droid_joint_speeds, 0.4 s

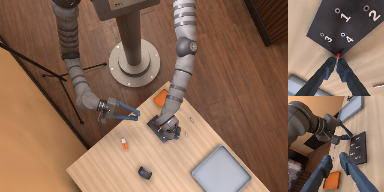R joints 13 23 -5 106 -122 71 -27, 587 -134 140, 53 80 -28, 54 -57 -62, 17. L joints 69 -6 -72 35 62 -88 -61, 757 40 26, 41 20 -89, -72 67 -18, 4. Camera 637 -111 1053, -14 5 -99, 32 95 0

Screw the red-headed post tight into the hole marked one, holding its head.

[0.00, 0.00, 0.00, 0.00, 0.00, 0.00, 0.00, 0.87, 0.01, 0.01, 0.01, 0.02, 0.01, -0.02, 0.01, 1.00]
